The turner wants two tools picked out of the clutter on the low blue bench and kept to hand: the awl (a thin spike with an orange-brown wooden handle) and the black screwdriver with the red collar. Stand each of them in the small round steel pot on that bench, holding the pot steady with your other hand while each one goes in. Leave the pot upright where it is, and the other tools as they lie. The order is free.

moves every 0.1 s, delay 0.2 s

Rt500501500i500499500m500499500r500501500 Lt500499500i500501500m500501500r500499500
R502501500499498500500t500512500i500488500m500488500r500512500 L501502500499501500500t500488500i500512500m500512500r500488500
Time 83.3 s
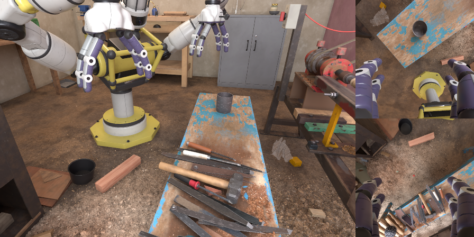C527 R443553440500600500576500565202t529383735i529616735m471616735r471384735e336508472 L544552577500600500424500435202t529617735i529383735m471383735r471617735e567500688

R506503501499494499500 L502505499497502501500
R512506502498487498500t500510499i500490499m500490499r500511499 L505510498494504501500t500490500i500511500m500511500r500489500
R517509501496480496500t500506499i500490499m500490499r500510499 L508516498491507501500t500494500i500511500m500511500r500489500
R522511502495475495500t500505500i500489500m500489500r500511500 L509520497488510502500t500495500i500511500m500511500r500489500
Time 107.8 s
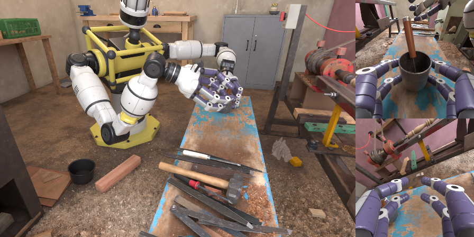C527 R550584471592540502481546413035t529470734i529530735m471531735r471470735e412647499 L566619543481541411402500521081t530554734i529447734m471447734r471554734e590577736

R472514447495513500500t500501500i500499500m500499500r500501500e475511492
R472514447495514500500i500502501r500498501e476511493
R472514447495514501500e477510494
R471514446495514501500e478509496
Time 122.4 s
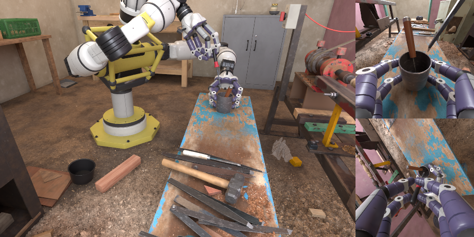C527 R542553554555576466453562563000t529489734i529512734m471521734r471479734e428532495 L566619543481541411402500521081t530554734i529447734m471447734r471554734e590577735

R501502497e497498498
R503506493e494494497
R504513490e490495493
R504521489e492503491
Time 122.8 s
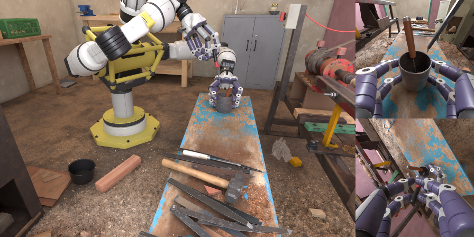C527 R542554553555576466453562563000t529489734i529512734m471521734r471479734e428532495 L566619543481541411402500521081t530554734i529447734m471447734r471554734e590577735

R503526490499500499500e494511489
R503532493e497515490
R503537494498500499500e499520490
R501536495497500498500e499519491
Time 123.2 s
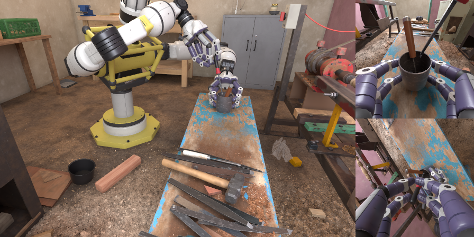C527 R545565548555576465453563562000t529489734i529512734m471521734r471479734e425534491 L566619543481541411402500521081t530554734i529447734m471447734r471554734e590577736

R501534497497500498500
R501531499497500498500
R500526500497500498500
R499521501497500499500
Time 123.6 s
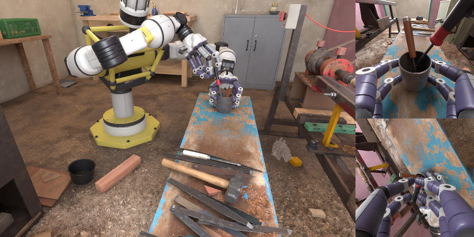C527 R545580547558572461456567559000t529489734i529512734m471521734r471479734e425542488 L566619543481541411402500521081t530554734i529447734m471447734r471554734e590577735

R499514501498500499500
R500508501
hold
R500500500t500500499
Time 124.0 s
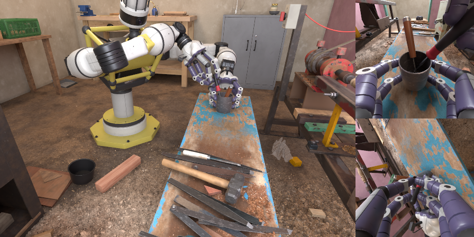C527 R545587547559569459457570557000t529489734i529512734m471521734r471479734e426545487 L566619543481541411402500521081t530554734i529447734m471447734r471554734e590577735

Rt500495500i500503500m500501500r500499499
Rt500485501i500514501m500508501r500492500
Rt500480501i500521501m500512501r500488500
Rt500484500i500518501m500511500r500489501
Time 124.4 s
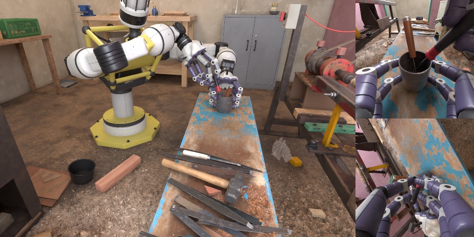C527 R545587547559570459457570557002t529486734i529513733m471522734r471478734e426545487 L566619543481541411402500521081t530554734i529447734m471447734r471554734e590577735

Rm500508500
Rm500503500
hold
Rm500499500
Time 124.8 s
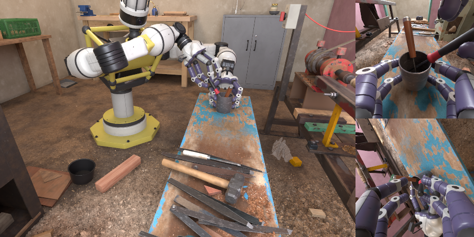C527 R545587547559570459457570557041t529467734i529533735m471534735r471467735e426545487 L566619543481541411402500521081t530554734i529447734m471447734r471554734e590577735

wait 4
R500501500
hold
hold
hold
R498496502 Lt500497500i501505499m500506499r501494499
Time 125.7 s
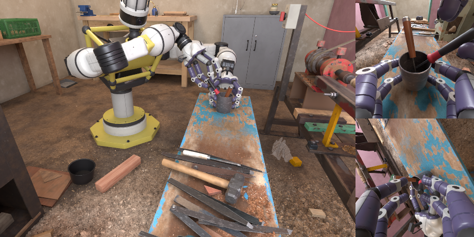C527 R545587547559570459457570557042t529467734i529534735m471534735r471466735e426545487 L566619543481541411402500521081t530554734i529447734m471447734r471554734e590577735

R495491506 Lt500499500i500502500m500502500r500498500
R492483511 Lt500501500i500499500m500499500r500501500
R489479515 Lt500503500i500497500m500497500r500503500
R484477517e500481507 L500500501t500505500i500495500m500495500r500505500
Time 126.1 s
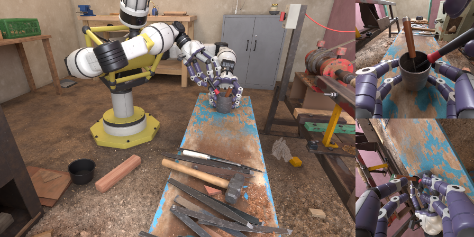C527 R544584548559569459457570557042t529467734i529534735m471534735r471466735e426544488 L566619543481541411402500521082t530554734i529447734m471446734r471554734e590577735

R478476517e493468507 L500499502t500517500i500482500m500482500r500517500
R472477516e487459507 L501496507t500518500i500480500m500480500r500519500
R467477516e481456506 L503493514i500485500m500485500r500514500
R466481514e480460506 L505490522m500494500
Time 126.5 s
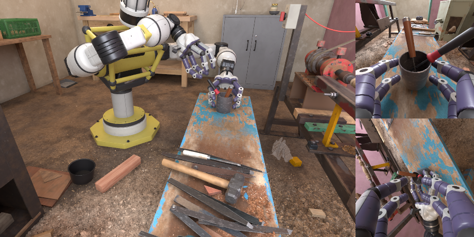C527 R536574555560569459458570557042t529467734i529534735m471534735r471466735e425535490 L566619544481541411402500521106t530567734i529435735m471435735r471566735e590577736

R469484513e484470505 L506487527
R476487510e490480505 L507481532
R484491506e491482505 L508476535
R493496502e493486504 L508474536
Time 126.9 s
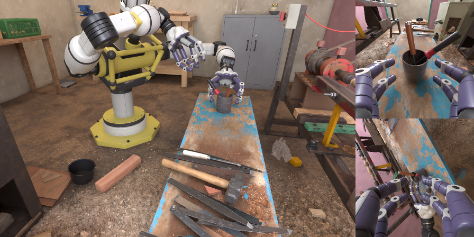C527 R522566562560568459458571557042t529467734i529534735m471534735r471466735e417519492 L568614554482541411402500520124t530575734i529425735m471425735r471575734e588576745

Re498494503 L507475534
L505481526
L504487517
L501493507
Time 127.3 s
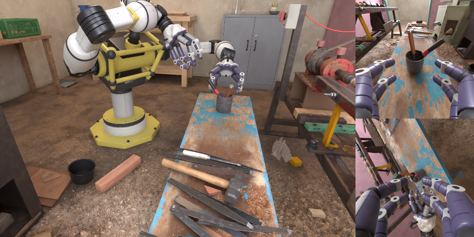C527 R519565563559569459457570557042t529467734i529534735m471534735r471466735e414514493 L572603570482541411402500520124t530575734i529425734m471425735r471575734e581574763

hold
L500500499
hold
hold
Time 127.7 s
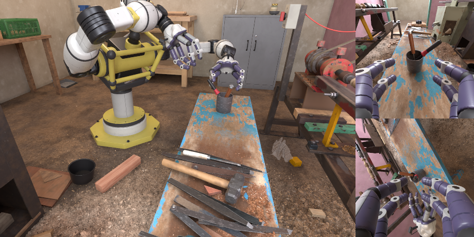C527 R519565563559570459457570557042t529467734i529534735m471534735r471466735e414514493 L572601572481541411402500521124t530575734i529425734m471425735r471575734e581574765

hold
hold
hold
L500500500
